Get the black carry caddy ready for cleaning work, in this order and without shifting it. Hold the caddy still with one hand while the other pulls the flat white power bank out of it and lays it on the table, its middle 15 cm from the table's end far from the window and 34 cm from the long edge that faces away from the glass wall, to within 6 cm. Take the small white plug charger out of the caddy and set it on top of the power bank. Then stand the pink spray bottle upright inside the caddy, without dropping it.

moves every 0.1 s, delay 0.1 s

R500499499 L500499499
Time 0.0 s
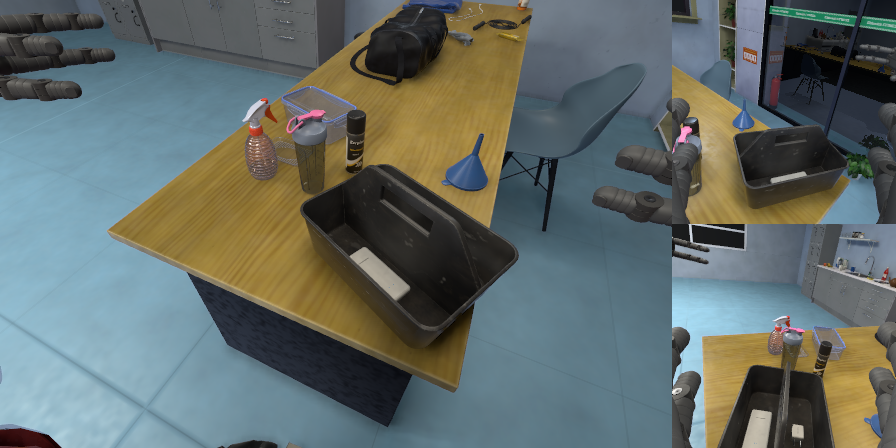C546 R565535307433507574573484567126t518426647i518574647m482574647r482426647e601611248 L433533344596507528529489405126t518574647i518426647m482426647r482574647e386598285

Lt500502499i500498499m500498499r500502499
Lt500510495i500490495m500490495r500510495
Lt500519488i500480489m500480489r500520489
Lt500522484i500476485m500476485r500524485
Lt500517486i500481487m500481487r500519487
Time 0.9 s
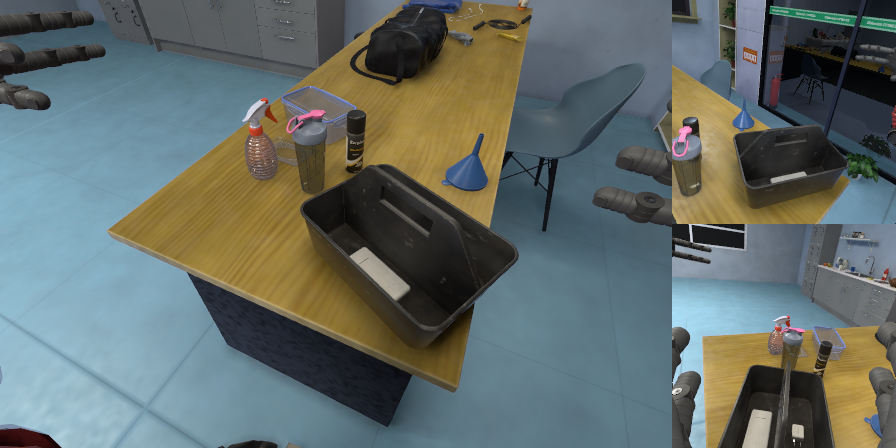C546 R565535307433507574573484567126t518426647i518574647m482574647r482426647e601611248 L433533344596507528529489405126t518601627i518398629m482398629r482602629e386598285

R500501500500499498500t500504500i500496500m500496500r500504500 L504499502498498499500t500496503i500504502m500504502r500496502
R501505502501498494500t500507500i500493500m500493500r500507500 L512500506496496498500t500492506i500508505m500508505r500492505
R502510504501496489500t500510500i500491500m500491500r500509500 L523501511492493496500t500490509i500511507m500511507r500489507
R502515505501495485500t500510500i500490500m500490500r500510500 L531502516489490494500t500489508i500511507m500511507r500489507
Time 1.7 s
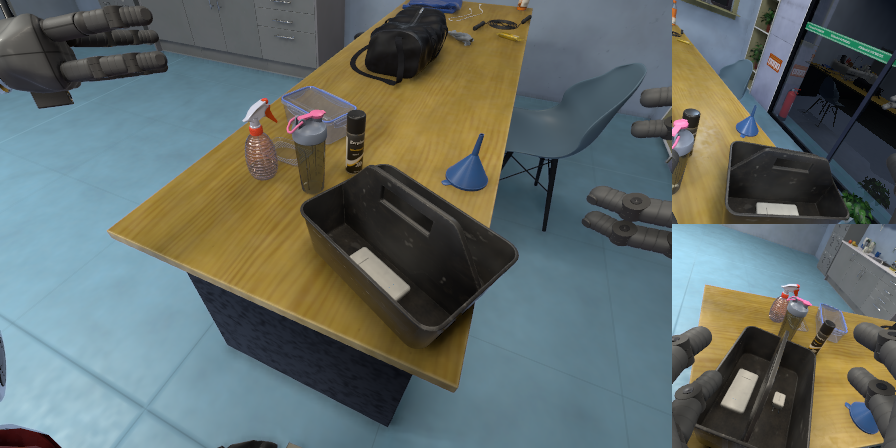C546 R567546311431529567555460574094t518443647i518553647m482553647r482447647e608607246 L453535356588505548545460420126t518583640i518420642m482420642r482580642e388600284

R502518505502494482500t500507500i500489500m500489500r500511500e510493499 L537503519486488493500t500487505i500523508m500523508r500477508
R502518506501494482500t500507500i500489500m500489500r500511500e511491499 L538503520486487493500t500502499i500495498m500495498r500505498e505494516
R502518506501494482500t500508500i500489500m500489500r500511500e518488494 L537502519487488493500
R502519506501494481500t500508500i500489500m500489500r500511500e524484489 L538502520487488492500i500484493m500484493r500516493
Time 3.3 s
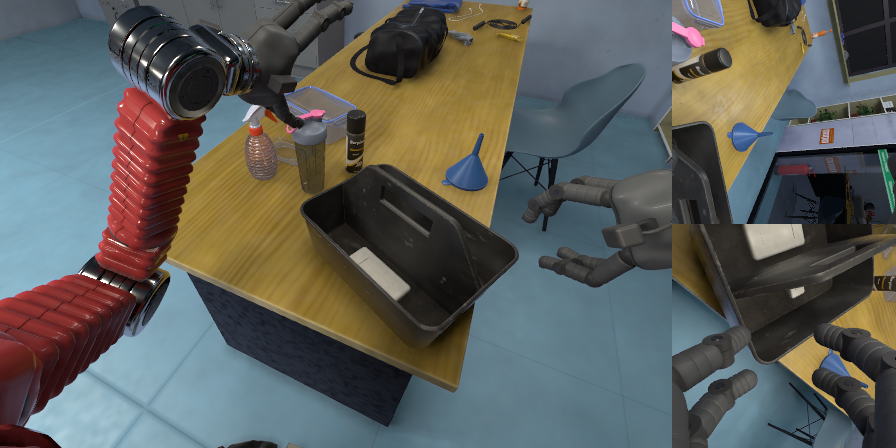C546 R571582321473581552465441573044t518470647i518529647m482529647r482471647e626589244 L492550375545533583540410514126t518586639i518414639m482414639r482586639e428602312

R500518505501494482500 L497514492486488493500e496492506
R500519505501494482500 L497514492486488493500e490488508
R501521505502494483500 L498515491486488493500e490487509
R501522506502494484500 L499514491486488493500e491487510
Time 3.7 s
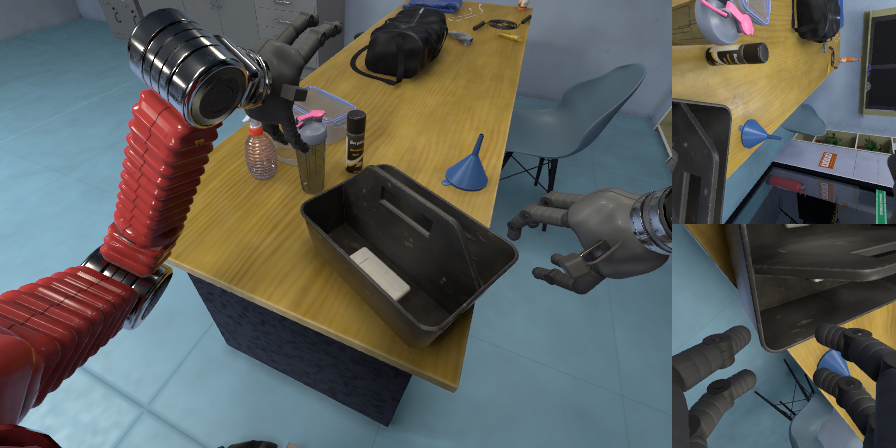C546 R572591324490585552445452568044t518470647i518530647m482530647r482470647e626588246 L491557372534546582526411539126t518586639i518414639m482414639r482586639e426598315

R500526507501496488500 L499514491486489493500e494486510
R500531510500497491500 L501513489486488493500e496486510
R500532509500498495500 L503514487486488493500e498486510
R500526508 L505513486486488493500e501486510
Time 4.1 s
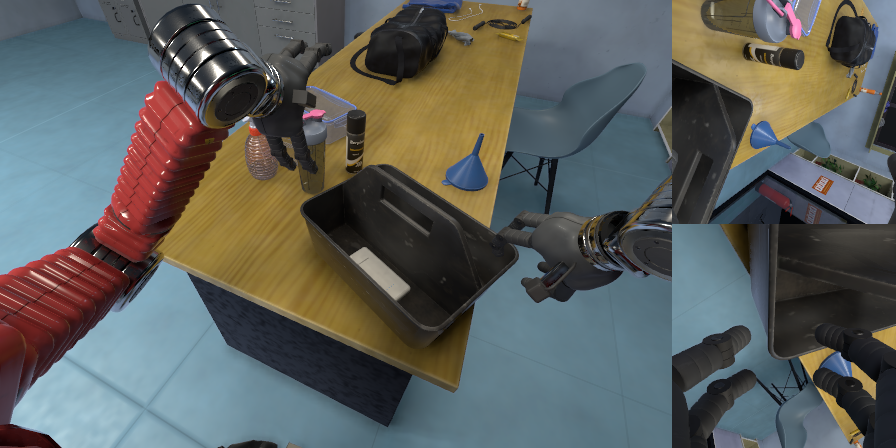C546 R572604328499585552435460565044t518470647i518530647m482530647r482470647e624591245 L491564367526558577508419558126t518586639i518414639m482414639r482586639e424592319

R500516504 L506512485485488493500e499483512
R499505501 L507511484486489493500e490473514
L509511482486489493500e485464516
L510510480486488493500e489464516
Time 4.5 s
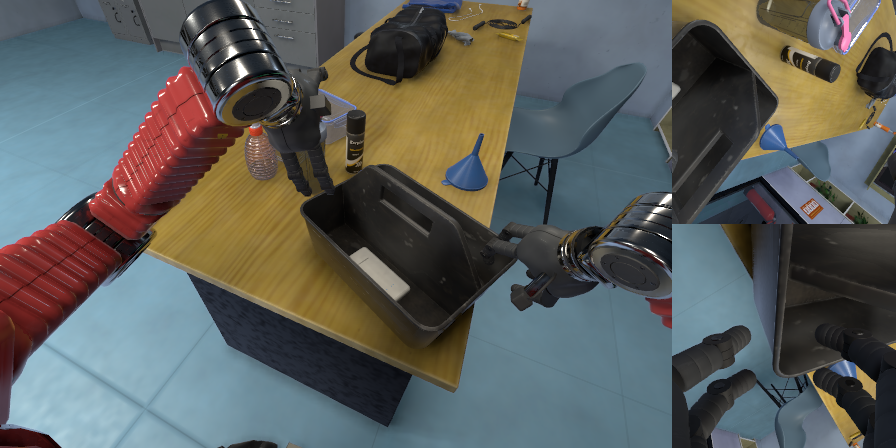C546 R572608329499585553435460564044t518470647i518530647m482530647r482470647e624593244 L494570360520571568489433573126t518586639i518414639m482414639r482586639e421581325

L511510479486488492500e496469513
L512510479485488492500e501476510
L512510479485488493500e505482509
L513510478486489493500e509489507
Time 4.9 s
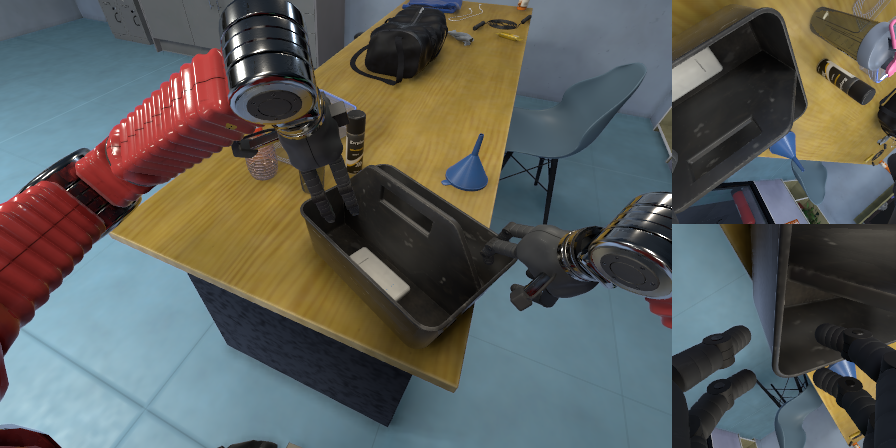C546 R572608329499585553435459564044t518470647i518530647m482530647r482470647e624593244 L499575351517582555469452582126t518586639i518414639m482414639r482586639e421570330

L513510478486489493500e509495505
L513510479486488492500e508494504
L512511480486488493500e506494503
L513512481486489494500e504496503
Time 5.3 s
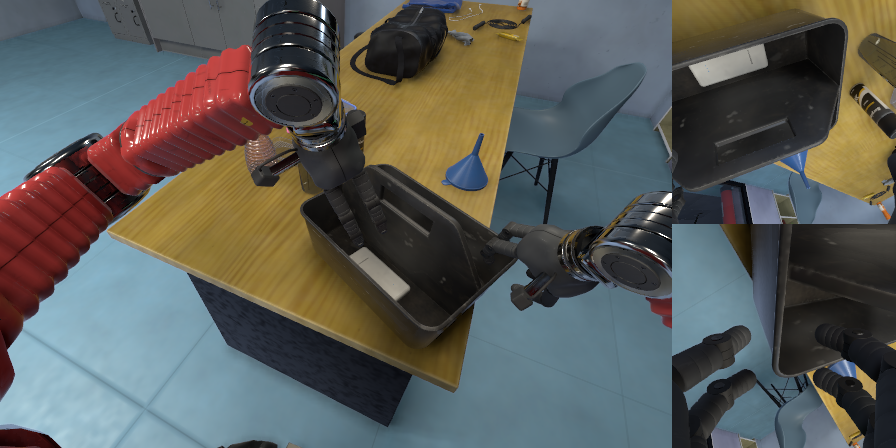C546 R572608329499585553435459564044t518470647i518530647m482530647r482470647e624593244 L505581342517590541450472582126t518586639i518414639m482414639r482586639e424567332

L514516485486490495500e504496502
L514522492486491498500e503494502
R500499500 L515528501486493501500e504489504
L517534508486495504500e508488505
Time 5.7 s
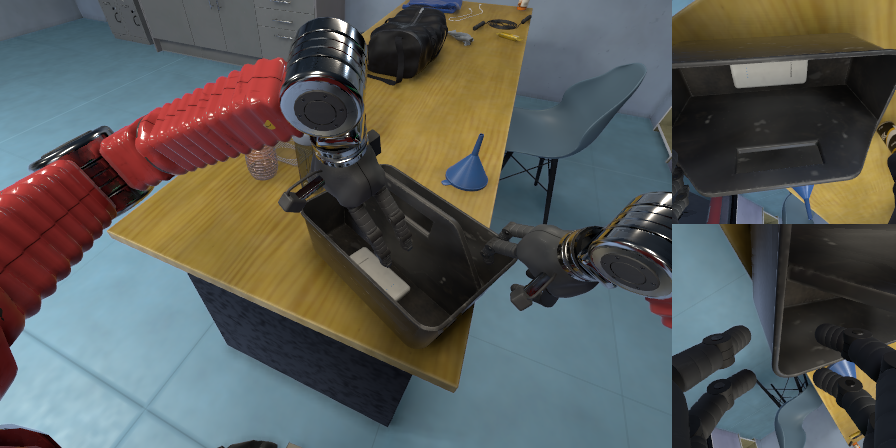C546 R572608329499585553435459564044t518470647i518530647m482530647r482470647e624593244 L511590338516596524439490579126t518586639i518414639m482414639r482586639e426564333

L518540515486498507500e517498504
L519543521487499509500e526508502
L517542520488500509500
L513531516491500506500
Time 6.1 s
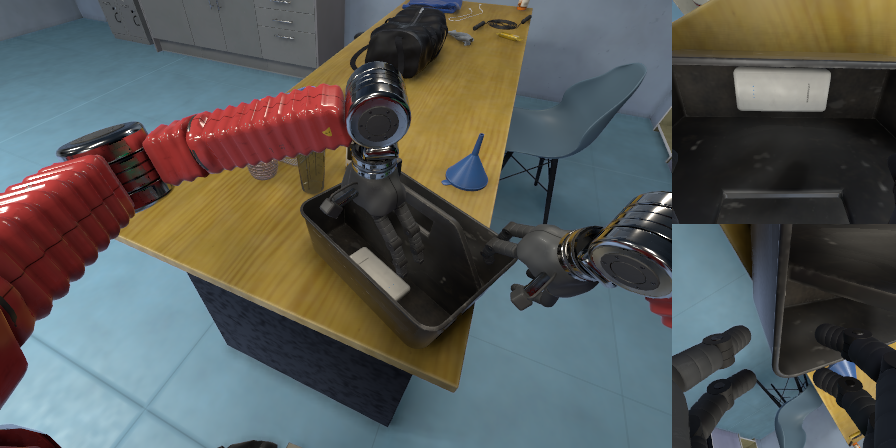C546 R572608329499585553435459564044t518470647i518530647m482530647r482470647e624593244 L518609345503600504437499578126t518586639i518414639m482414639r482586639e436565334

L507518509495500503500
L502507503
hold
hold
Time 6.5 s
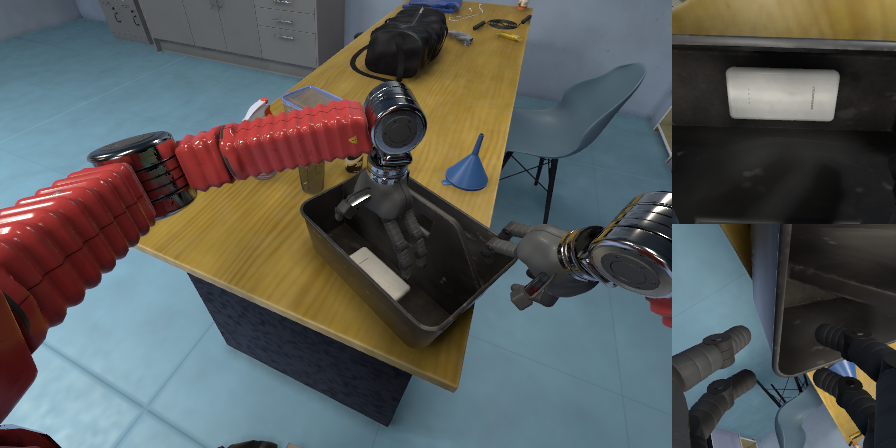C546 R572608329499585553435459564044t518470647i518530647m482530647r482470647e624593244 L520614348500600499437501578126t518586639i518414639m482414639r482586639e440567334

hold
hold
R500498499 L500497499
R500497498
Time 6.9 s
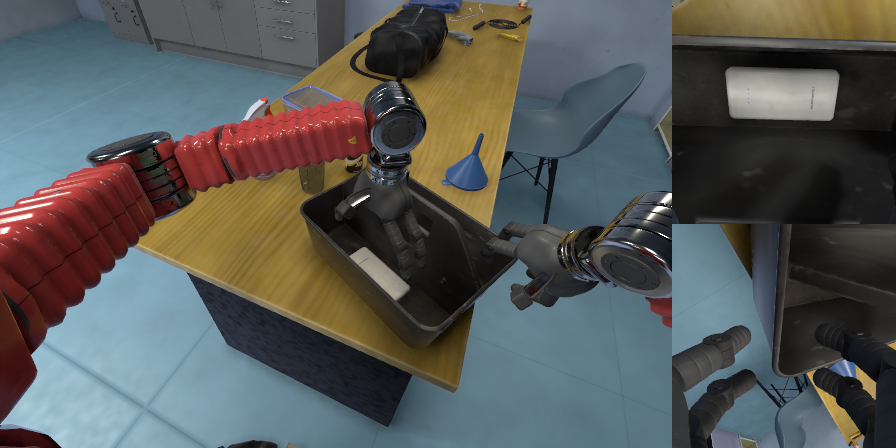C546 R572608329499585553435459564044t518470647i518530647m482530647r482470647e624593244 L520614348500600500437500578126t518586639i518414639m482414639r482586639e440567334

hold
L499498500
hold
Rt500501500i500499500m500499500r500501500
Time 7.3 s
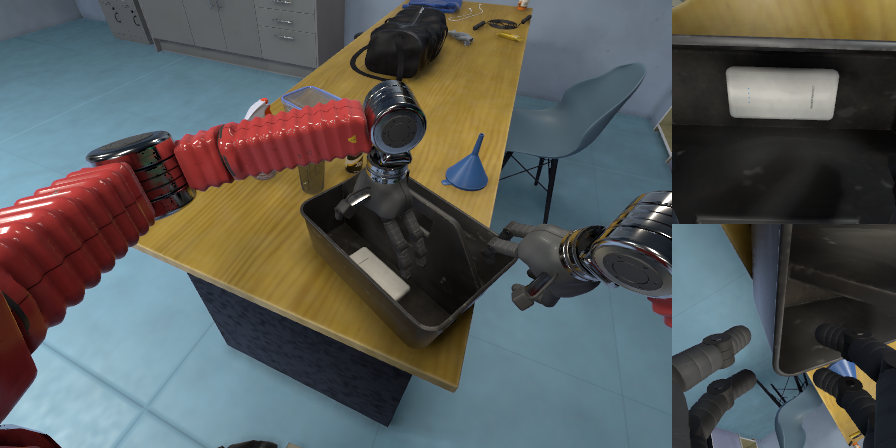C546 R572608329499585553435459564044t518470647i518530647m482530647r482470647e624592244 L520613348500600500437500578126t518586639i518414639m482414639r482586639e440567334

R500503501t500505500i500496500m500496500r500504500 L500502499
R500509504t500506500i500495500m500495500r500505500 L501507499
R501518507t500506500i500495500m500495500r500505500 L502514499500501501500
R502526509t500506500i500495500m500495500r500505500 L502521499
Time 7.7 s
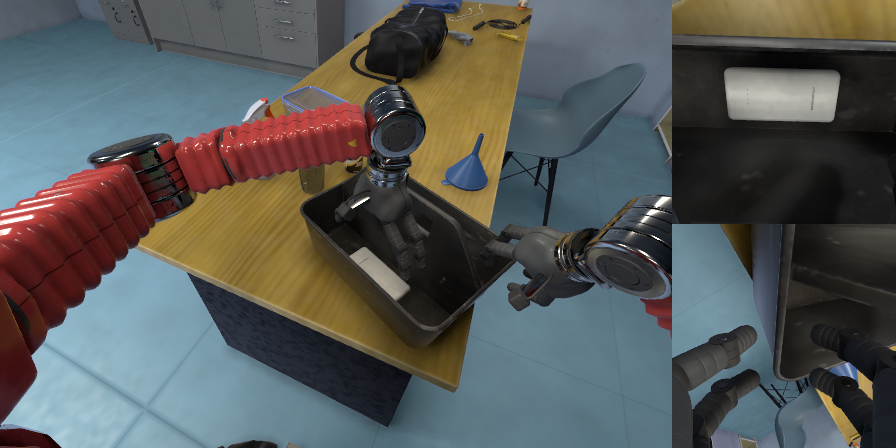C546 R572612331499585553435459564034t518476647i518525647m482525647r482475647e623594243 L520617348500600500438500578126t518586639i518414639m482414639r482586639e440568334

R501525507t500506500i500495500m500495500r500505500 L502528499
R500517503t500506500i500495500m500495500r500505500 L500531499
R500509500t500506500i500495500m500495500r500505500 L500531499
Rt500506500i500495500m500495500r500505500 L500529499
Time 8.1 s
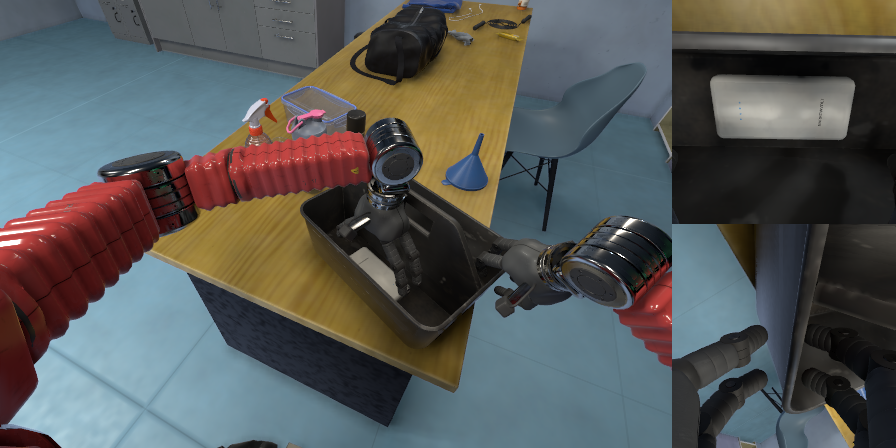C546 R573620333499585553435459564020t518483647i518520647m482520647r482481647e622596241 L521630348499600500438500578126t518586639i518414639m482414639r482586639e441574332

Rt500506500i500495500m500495500r500505500 L500526499
Rt500506500i500495500m500495500r500505500 L500521499
Rt500506500i500495500m500495500r500505500 L500514500
Rt500506500i500495500m500495500r500505500 L500509499
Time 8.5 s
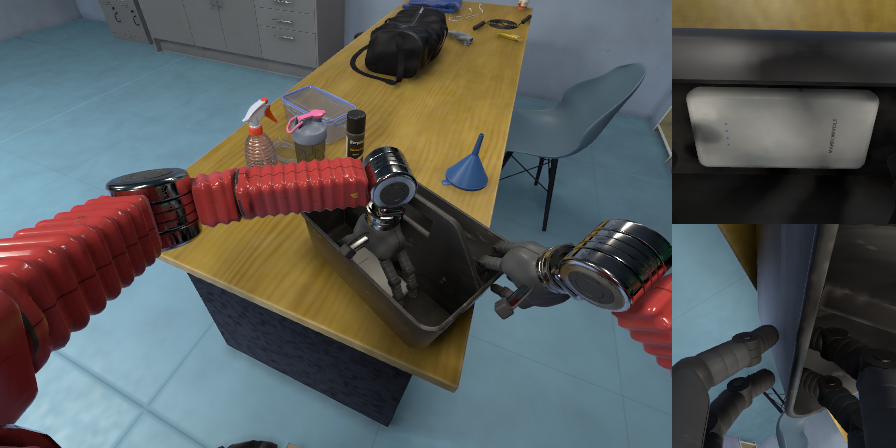C546 R573621333499585553435459564007t518491647i518514647m482514647r482486647e622596241 L521639348499600500438500579126t518586639i518414639m482414639r482586639e441578330

Rt500505500i500495500m500495500r500505500 L499504499
Rt500501500i500494500m500494500r500506500 L499501499
Rt500501499i500499500m500499500r500506500
Rt500504499i500497499m500497499r500501500
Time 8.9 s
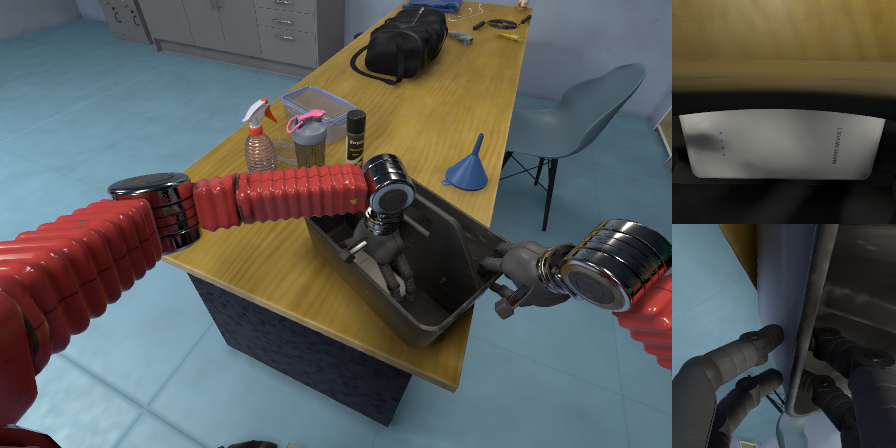C546 R573621333499585553435459564002t518493648i518510648m482511648r482492647e622596241 L521641348500600500438500579126t518586639i518414639m482414639r482586639e441579330

Rt500509497i500492496m500491496r500506497 Li500501501m500501501r500499501
Rt500512494i500485493m500485493r500512493 Lt500496503i500505503m500505503r500495503
Rt500514493i500482491m500481491r500515492 Lt500493505i500508505m500508505r500492505
Rr500513493 Lt500490506i500510506m500510506r500490506
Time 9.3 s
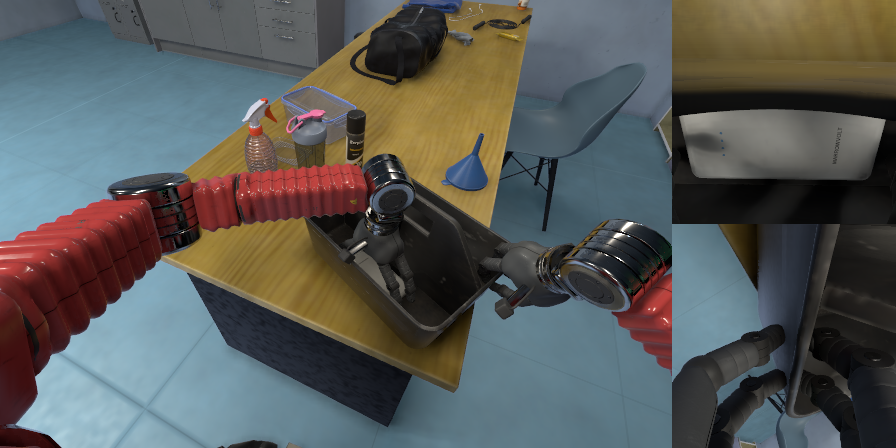C546 R573621333499585552435460564000t518495647i518510647m482510647r482495645e622596241 L521641348500600500438500578126t518583642i518418642m482418642r482582642e441579330

Rr500512494 Lt500489505i500511505m500511505r500489505
Lt500491503i500512503m500512503r500488503
Lt500501499i500502501m500502501r500498501
Lt500495502i500516506m500516506r500484506
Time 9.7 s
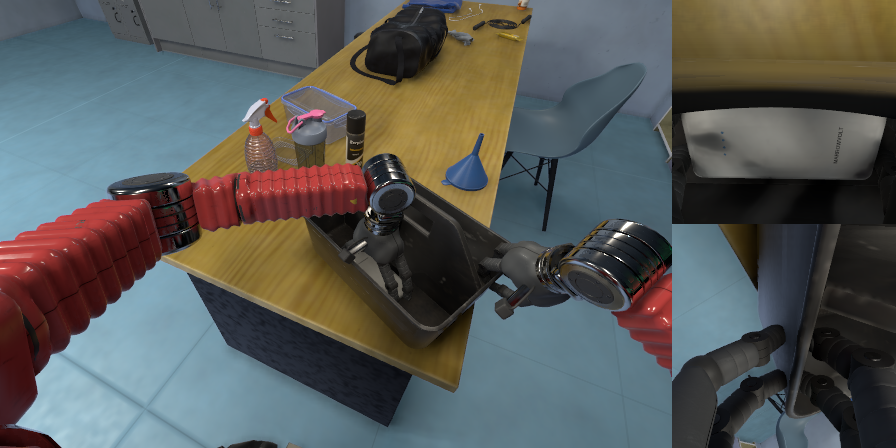C546 R573621333499585552435460564000t518495647i518509647m482509647r482495645e622596241 L521641348500600500438500578126t518577645i518423644m482424644r482577644e441579330

Lt500484505i500531508m500531508r500468508
Lt500477505i500540507m500540507r500459507
Lt500477505m500538506r500458507
L500496500
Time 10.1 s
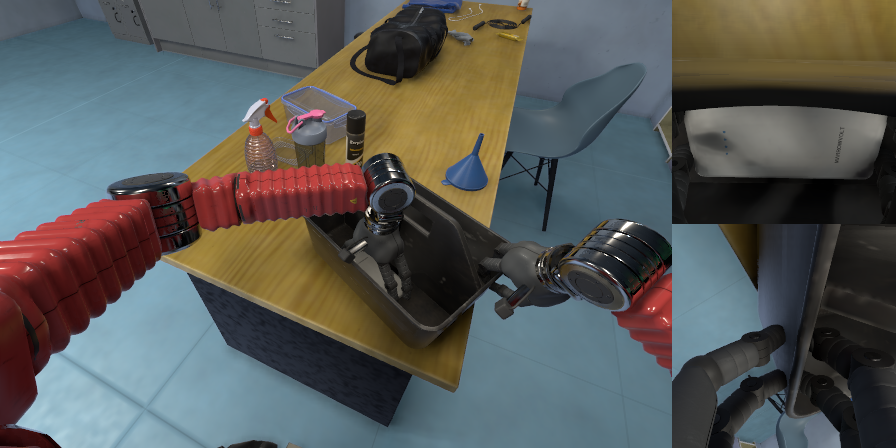C546 R573621333499585552435460564000t518495647i518509647m482509647r482495645e622596241 L521641348500600500438500578126t518576645i518426646m482426646r482576645e441579330

L500491499
L500483499i500537506
Ri500482492r500511495 L500475499
L500473500
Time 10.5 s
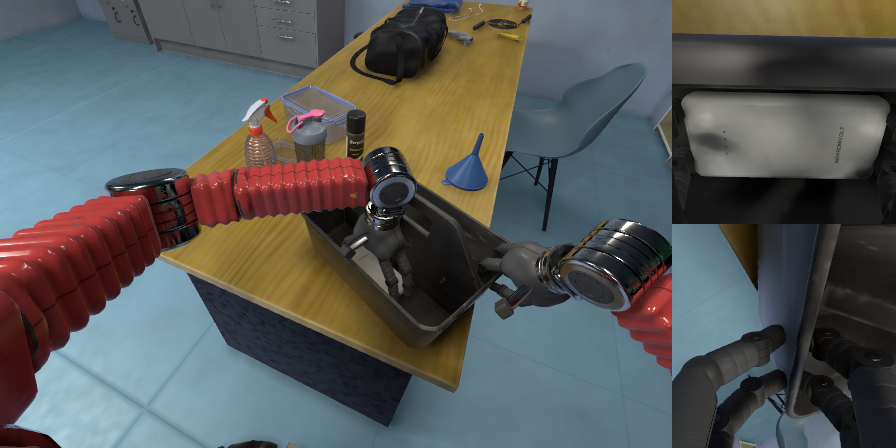C546 R573621333499585552435460564000t518495647i518509647m482509647r482495645e622596241 L521635348500600500438500578126t518576645i518426646m482426646r482576645e441577331

L500478500
L500487499
hold
hold
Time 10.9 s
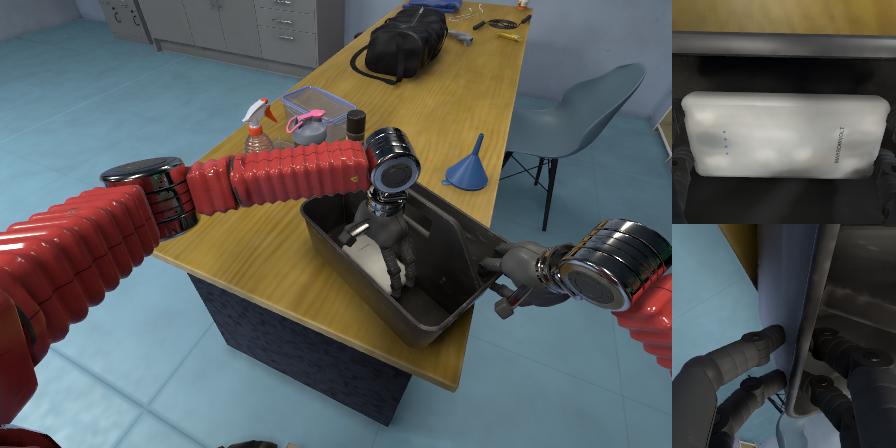C546 R573621333499585552435460564000t518495647i518509647m482509647r482495645e622596241 L521630348500600500438500578126t518576645i518426646m482426646r482576645e441574332

L500496499
L500486499
L500473499
L499457500
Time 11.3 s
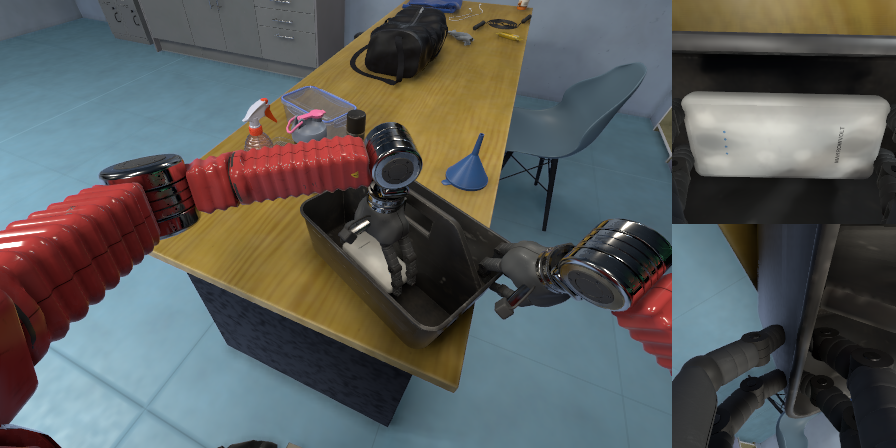C546 R573621333499585552435460564000t518495647i518509647m482509647r482495645e622596241 L521625348500600500438500578126t518576645i518426646m482426646r482576645e441572332

L497448500500501500500
L492451503500504500500e492467509
L485461507500508500500t500477506m500536506r500458507e486466508
L475472513500513500500
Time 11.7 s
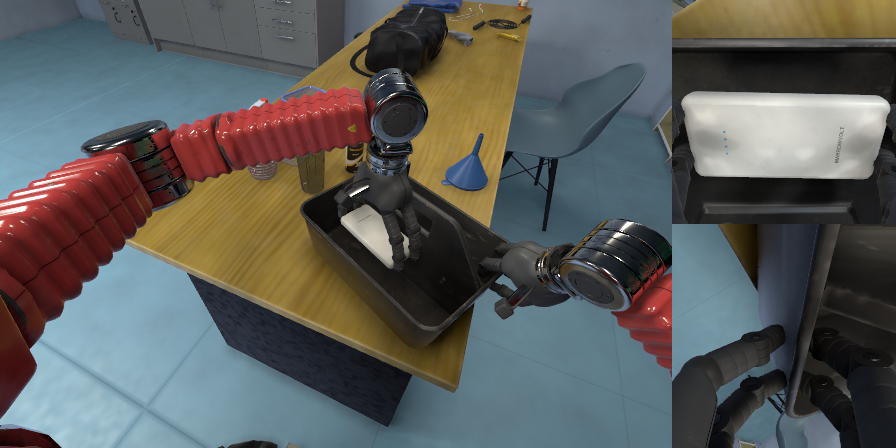C546 R573621333499585552435460564000t518495647i518509647m482509647r482495645e622596241 L517606350500600500443500582126t518576645i518426646m482426646r482576645e438560336

L468483515500516500500
L464489517500518500500
L463491518500519500500
L462492518500520500500
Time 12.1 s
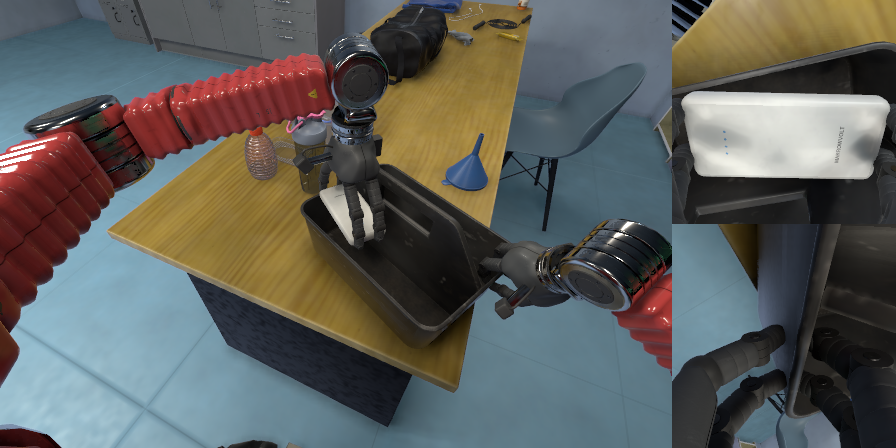C546 R573621333499585552435460564000t518495647i518509647m482509647r482495645e622596241 L503601357500600500466500594126t518576645i518426646m482426646r482576645e425556335

Ri500482491m500482491r500510495 L462492518500520500500
L463493518500519500500
L463494518500520500500
L465498517500520501500t500476505i500536506
